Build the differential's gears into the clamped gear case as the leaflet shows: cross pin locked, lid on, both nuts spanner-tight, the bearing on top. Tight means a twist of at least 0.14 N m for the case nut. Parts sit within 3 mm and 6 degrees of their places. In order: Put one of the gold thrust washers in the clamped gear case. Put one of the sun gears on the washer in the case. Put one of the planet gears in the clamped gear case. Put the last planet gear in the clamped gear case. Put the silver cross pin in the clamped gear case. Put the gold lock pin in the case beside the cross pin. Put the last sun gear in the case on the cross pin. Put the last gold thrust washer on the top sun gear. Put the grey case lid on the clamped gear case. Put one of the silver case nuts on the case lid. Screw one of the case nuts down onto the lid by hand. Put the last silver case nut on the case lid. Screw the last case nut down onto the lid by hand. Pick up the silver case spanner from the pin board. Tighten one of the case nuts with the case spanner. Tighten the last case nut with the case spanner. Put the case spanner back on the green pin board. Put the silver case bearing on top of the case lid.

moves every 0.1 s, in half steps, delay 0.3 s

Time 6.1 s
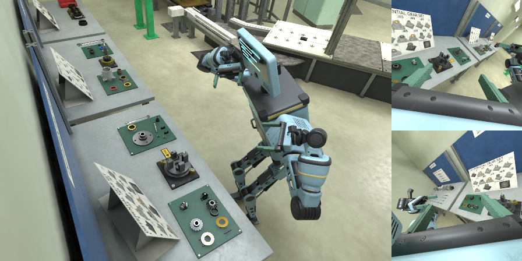C544 R546669507479523405411535528110e526699615 L579686441416538539530473592110e627734385

hold
B503499505
B510496517
B519492534
B529489549
B536488560
B539487566
B539487567
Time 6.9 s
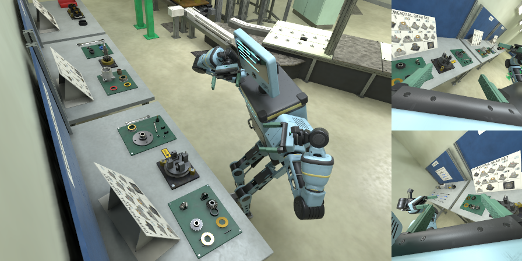C544 R543669502486523404409535521110e518699611 L580686439413538533523473593110e630734386

B537487563
B532489555
B524491542
B515494526
B506498510
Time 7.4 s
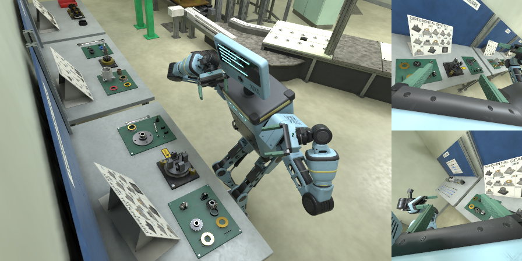C544 R530669484510523403406535499110e480699584 L581686432408538511500473596110e643734392

hold
hold
hold
hold
hold
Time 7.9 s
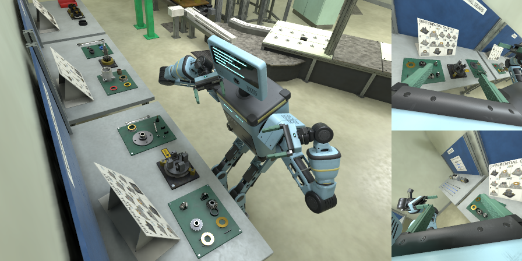C544 R528669479516523404407535493110e468699572 L582686430408538505494473596110e648734395

hold
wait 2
R494496498498502498500
R488490495494502498500
R480484493490504497500e499504510
R473478490486506495500e499504516
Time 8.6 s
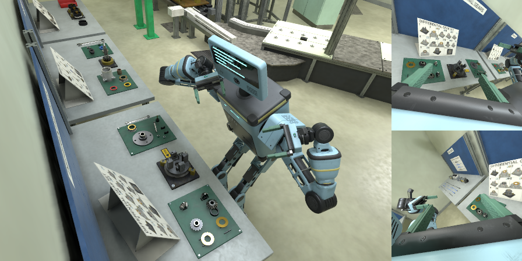C544 R528669479516523404407535493110e469699572 L582686430408538505494473596110e648734395

R465470490480508493500e497512518
R457466489476508492500e497516522
R451462491474508494500e498514524
R442458494472510494500e498514530
R438458498470510496500e498518532
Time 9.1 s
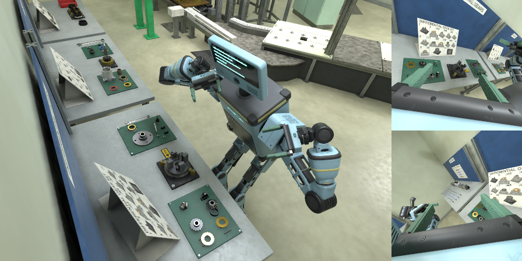C544 R521664477512512401408538493110e468701575 L582687430408538505494473596110e647734395

R434458502468510500500e500518530
R429460507466510502500e502518534
R431466513468508506500e501522538
R433470520467508512500e503522540
R438480524471508516500e505520540
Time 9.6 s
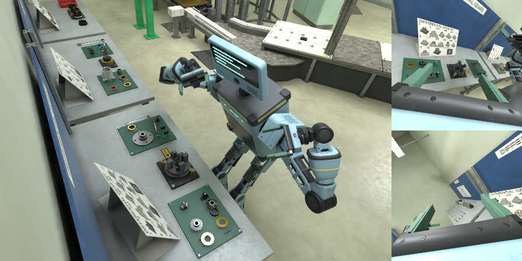C544 R506652476504485401409540491110e468705583 L582687430408538505494473596110e648734395

R442492526475506520500e507522543
R448508529480502525500e509524545
R454522529486500527500e511524547
R462540526494500532500e513520545
R466558524502500534500
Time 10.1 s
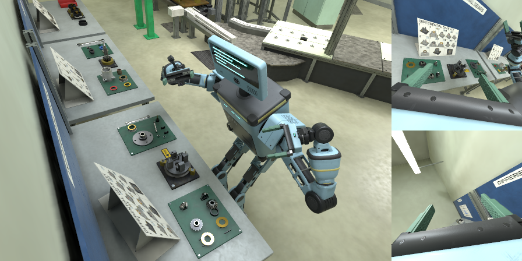C544 R488646481501458409404525487110e469710594 L582686430408538505494473596110e647734395

R469578520512498535500
R469596520520496535500e519512549
R468612522528496534500e519512543
R468628524536496530500e521510545
R464642530542496527500e523506546
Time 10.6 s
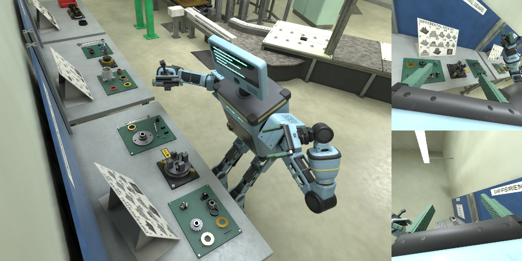C544 R478659488515459410401496486110e473715607 L582687430408538505494473596110e647734395

R459652539549498523500e525504546
R457658549553500520500e525502542
R456656561557502516500e524502538
R457656573559502514500e524500536
R456648583557504510500e522500532
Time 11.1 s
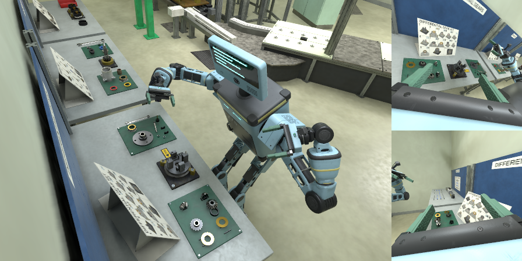C544 R468696496525497403406475477110e479718619 L582686430408538505494473596110e648734395

R460636594556506506500
R461628600556508502500
R467610600552508501500
R473596598548508501500
R478582595544508501500
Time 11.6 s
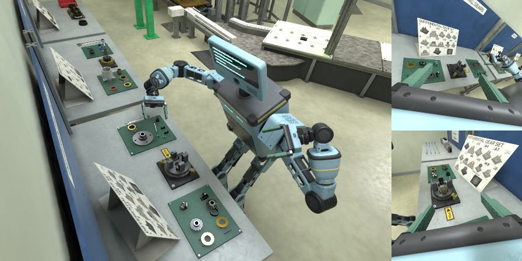C544 R456737517520549415408480467110e486719629 L582687430408538505494473596110e648734395

R482568587540508499500
R485554575532508498500
R490540561526506500500
R493528548520504499500
R496518532514504499500
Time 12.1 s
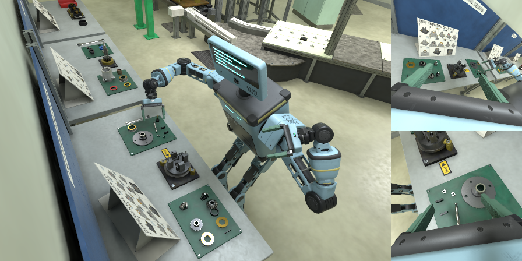C544 R449761543514580442405494469110e491717635 L582686430408538505494473596110e648734395

R499510514
R500502502
hold
hold
R500500500
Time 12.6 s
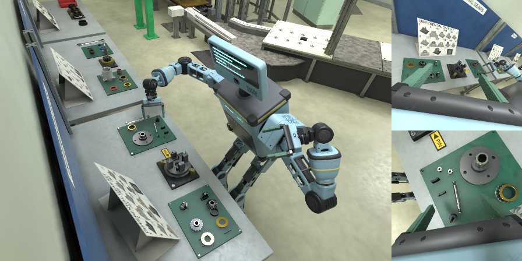C544 R448768554513588455404500472110e492717637 L582686430408538505494473596110e648734395

hold
L498500498
L496502496498500498500
L494502494498502498500
L491502491496504498500e492500497
L487504487496504496500e488500495
L483506485494504496500e490500497
L481508483492504493500e488500495
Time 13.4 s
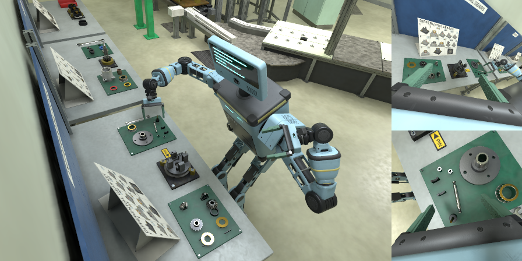C544 R448768554513588455404500472110e492717637 L581687429408539505494474596110e648734395

L479510481492504493500e488502495
L475512478493506491500e490500495
L472516476491508489500e488498495
L470520474489508489500e486498495
R500500500 L466522474489508489500e484500495
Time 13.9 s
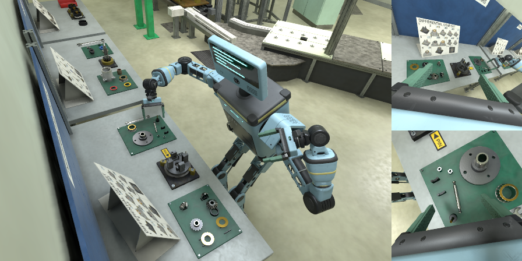C544 R448769554513588455404500472110e492717637 L577689425410544507498480598110e645734394

L464526474487510487500e482502493
L462532471485510485500e480498493
L460536471485510485500e482502493
L458540471485512483500e482500493
L458546471485514481500e480498495
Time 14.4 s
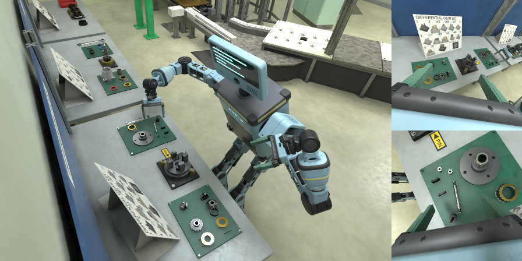C544 R448768554513588455404500472110e492717637 L568694418416554509505490599110e641733393

L460550471483514481500e480500495
L460554473481516481500e478500495
L460560475481516479500e480500495
L464562476481516479500e480498495
L468566476481518477500e480498495
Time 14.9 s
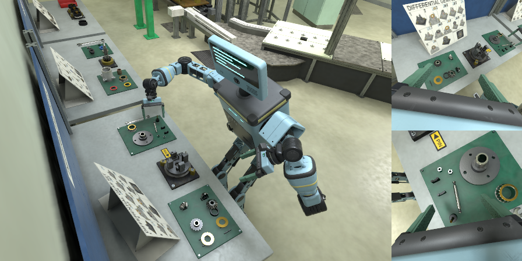C544 R448768554513588455404500472110e492717637 L556706410428568510517503599110e635733391

L472568476481520477500e478498497
L476570476481520477500e482496497
L479574479482520475500e482496497
L483572479482520473500e484494495
L487570481484522475500e482494497
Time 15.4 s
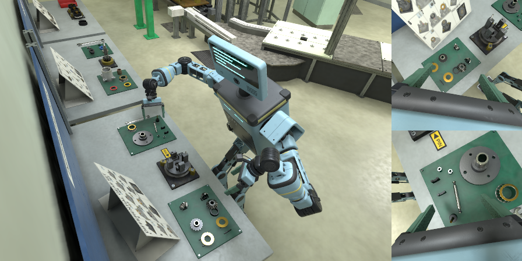C544 R448768554513588455404500472110e492717637 L547723404445583508536514592110e630733390

L491568481484522475500e484498497
L497566480484522475500e486494497
L501564480486520475500e488494497
L505560480487518477500e488498499
L507556482487520477500e486498499
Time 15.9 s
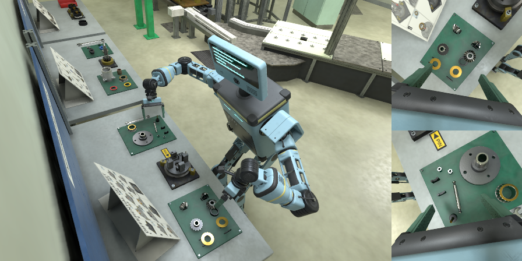C544 R448768554513588455404500472110e492717637 L542743398468595502557517580110e625732389

L509552483487520477500e490494497
L511546483489516479500e492494497
L511540483489514481500e490498499
L511536485491514481500e490498499
L511532487493514484500e492498499
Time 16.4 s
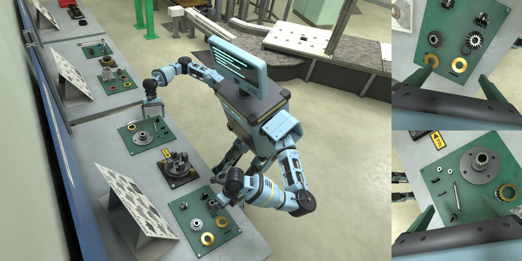C544 R448768554513588455404500472110e492717637 L543759393490599494575512565110e622730388

L511526489495510486500e494500500
L511520493495508490500e496498500
L509516493497508492500e498498500
L506512494498506494500e498498500
L502508496498502496500
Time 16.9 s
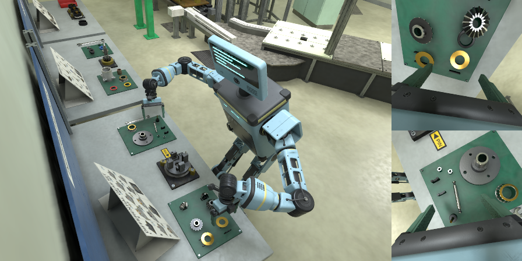C544 R448768554513588455404500472110e492717637 L547768389505599487584503555110e619730388

hold
L500500500
hold
hold
L502508500500502500475
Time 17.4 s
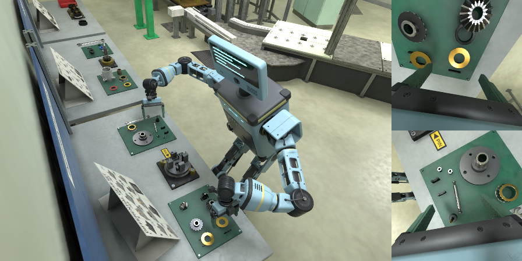C544 R448768554513588455404500472110e492717637 L548771388509598484586500551110e619730388

L502518502500502500460
L502534500500500500460
L502546498500500500471
L502544498
L500530500
L500516502
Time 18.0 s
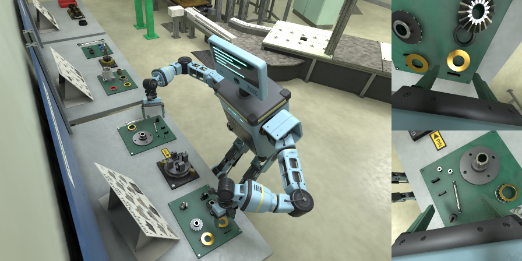C544 R448768554513588455404500472110e492717637 L548776388509598484586500551071e620731388

hold
hold
L500498500500500500460
L500498500500500500460
L498500500500500500460
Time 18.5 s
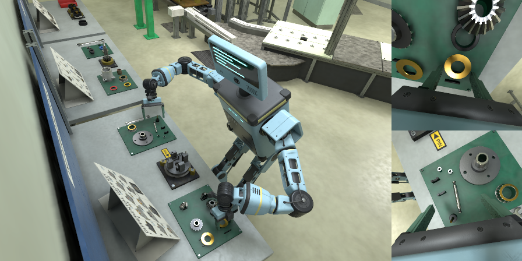C544 R448768554513588455404500472110e492717637 L548782388509598484586500550064e620733389

L500500500500500500490
L501502508502502498490
L502500504500500498460
L502500504502500498460
L503502508504500498490
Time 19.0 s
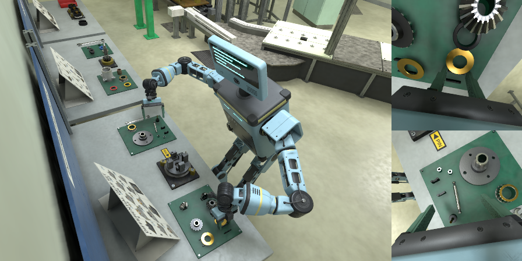C544 R448768554513588455404500472110e492717637 L548782388509598484586501550044e620733389

L503502508502500498490
L503502508502500498490
hold
hold
hold
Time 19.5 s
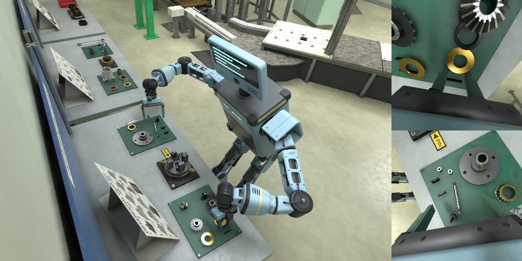C544 R448768554513588455404500472110e492717637 L548782387509598483586501550040e620733389

hold
L503502508504500498524
hold
L500498502500500500500
hold
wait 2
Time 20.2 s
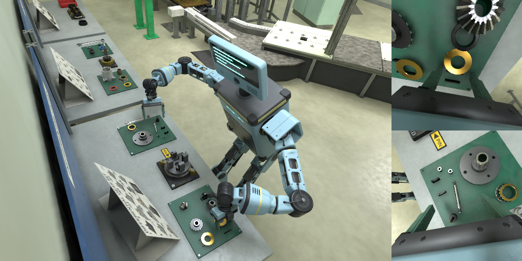C544 R448768555513588455404500472110e492717637 L548782388509598484586500550064e620733389

hold
hold
L496502504502500502500
L491502507506500502500
L489502509506500502500
L489502507504500502500
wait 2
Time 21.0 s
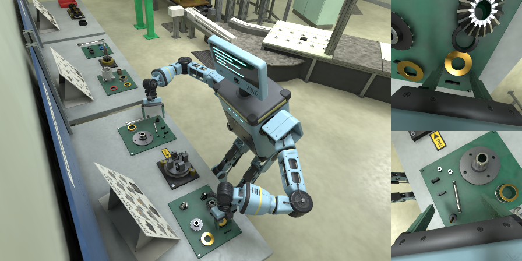C544 R448768554513588455404500472110e492717637 L548782389509599486586500550064e620733389

hold
L500500500502500500489
hold
hold
hold
hold
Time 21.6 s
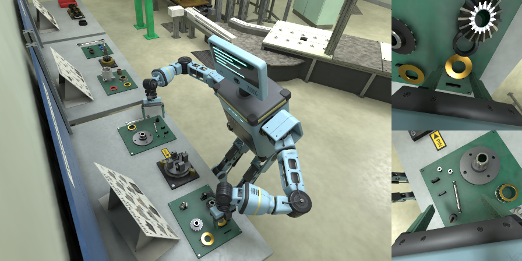C544 R448768554513588455404500472110e492717637 L546782390508599488586499550063e619734389

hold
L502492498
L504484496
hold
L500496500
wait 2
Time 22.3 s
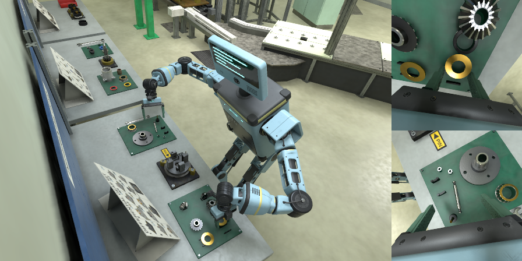C544 R448768554513588455404500472110e492717637 L547780389507599488586499550055e619733389

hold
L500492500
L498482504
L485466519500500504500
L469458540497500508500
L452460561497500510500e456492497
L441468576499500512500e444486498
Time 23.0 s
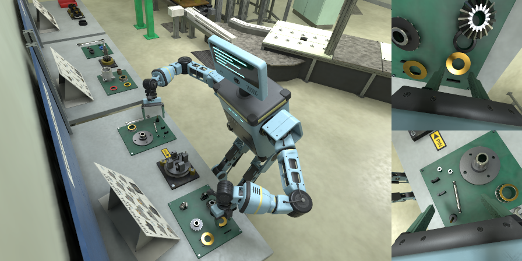C544 R448768554513588455404500472110e492717637 L546778390507599489586499550055e619732388

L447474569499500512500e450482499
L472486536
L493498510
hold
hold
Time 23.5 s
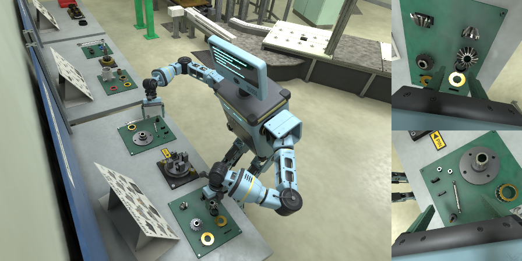C544 R448769555513588455404500472110e492717637 L534769406498599487586509550053e608730388

L502500496500500500505
L522504473500500494500
L544510447501500490505
L555516429501500488500
L555522429501500488500
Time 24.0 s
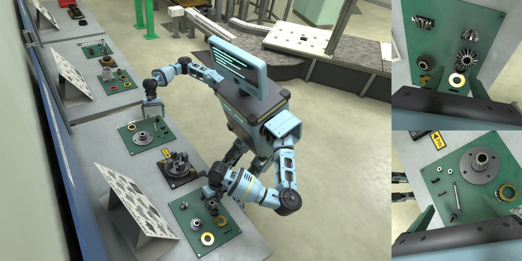C544 R448768554513588455404500472110e492717637 L534769406498599487586508550058e607729388

L539540450501500490500
L520554477
L507550492
L502536498
L500518500
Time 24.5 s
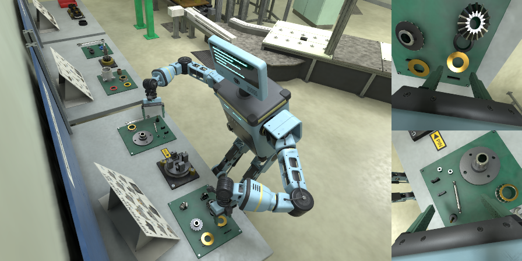C544 R448768554513588455404500472110e492717637 L546776390508599488586499550063e618728387

hold
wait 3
L498500498
hold
hold
L500500500500500500488
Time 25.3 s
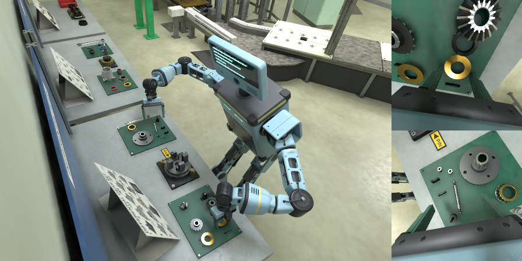C544 R448768554513588455404500472110e492717637 L547783390508599488587499550063e619730388

hold
hold
hold
hold
L500500500500500500494
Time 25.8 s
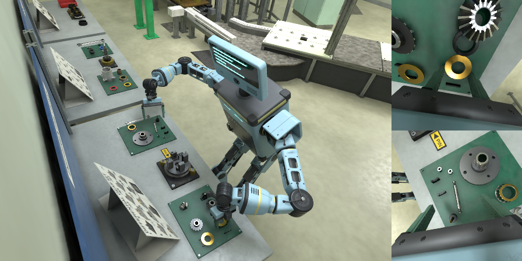C544 R448768554513588455404500472110e492717637 L546783390508599488587499550056e619730388

hold
hold
L500488500
L496474504
L485458519500500502500
L469454540500500506500
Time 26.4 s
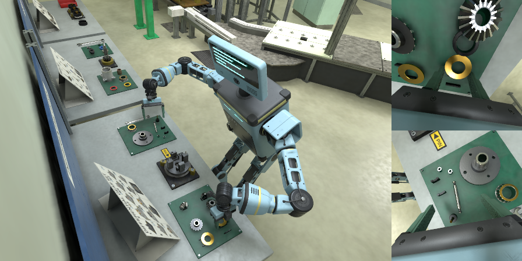C544 R448768554513588455404500472110e492717637 L546783390508599488587499550055e619730388

L452458561497500510500
L443466574499500512500
L438468582499502514500e440500504
L438470582499502514500e436484504
L438472582499500514500e431482507
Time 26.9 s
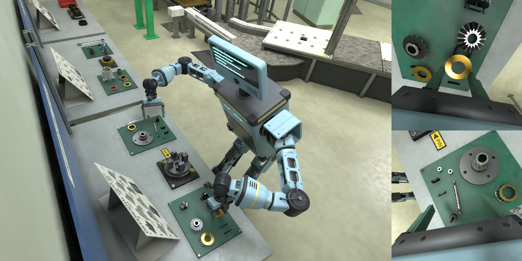C544 R448768554513588455404500472110e492717637 L540773398504599487586503550055e613729388

L438470582499500514500e429476511
L439470580499502514500e429478515
L436470582499502514500e424484521
L439472580501502514500e426474525
L439468580499502516500e428470529
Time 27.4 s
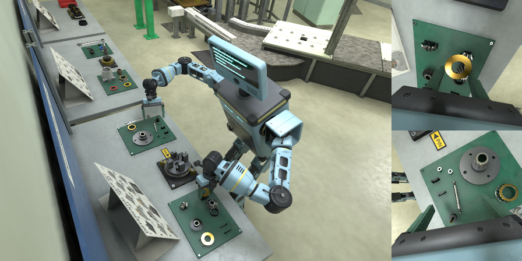C544 R448768554513588455404500472110e492717637 L524765420491598485586515550055e595726390

L438470582499502516500e425480537
L438474582499502514500
L436478582499502514500
L439480580499500514500
L449488569499500512500
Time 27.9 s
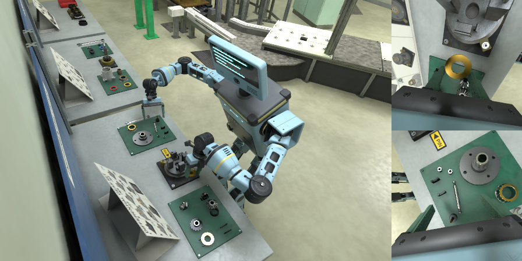C544 R448768554513588455404500472110e492717637 L507757442478596485583527548055e574720397

L460492554499502510500
L478498529
L493500510
L500500500500500502500
hold
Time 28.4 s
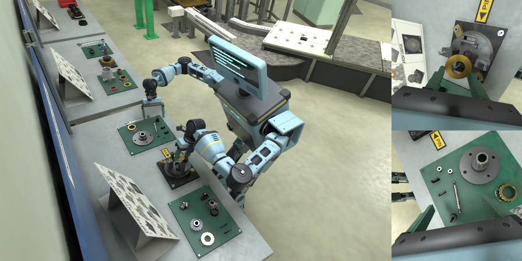C544 R448768554513588455404500472110e492717637 L493752461467593484580536547055e557718410

hold
hold
L502512500502500500500
L502524498
L502532498
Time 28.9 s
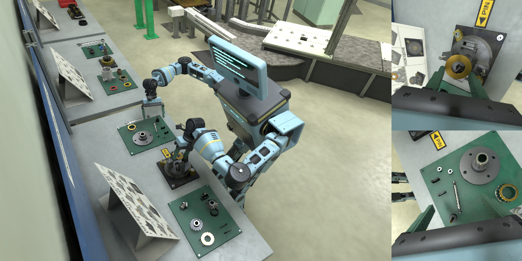C544 R448768554513588455404500472110e492717637 L492752463466593484580538547055e556718411

L502534500500500498500
L500530500505500490500
L500522502511500481500
L500516502518500475500
L500512502518500471500
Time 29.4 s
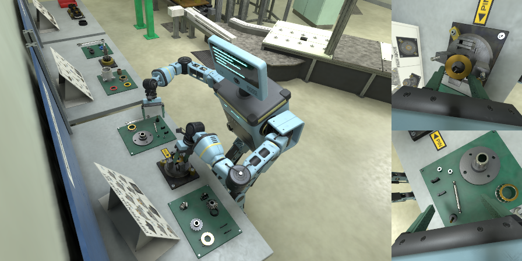C544 R448768554513588455404500472110e492717637 L493759462467593485581536547055e558722410

L500510502518500469500
L502512502518500469500
L502520500511500481500
L500524500
L500528500
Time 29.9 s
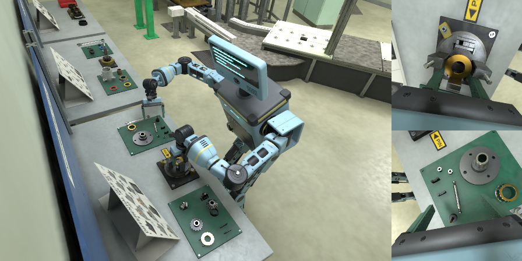C544 R448768554513588455404500472110e492717637 L493763463493600500586506550055e555724413

L500526500
L500516500
hold
L500500500
hold
